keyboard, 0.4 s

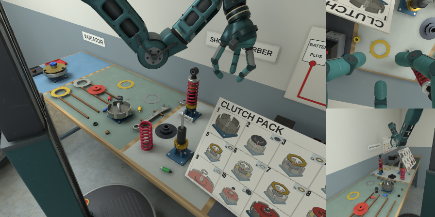R 208 306 591, 0 100 -1, -58 1 82, 46, tips 0 -31 152, 27 15 152, -27 15 152. Base. Camera 1442, 0 60 80, 100 0 0

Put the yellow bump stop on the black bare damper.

> d81 r5 w22 q2
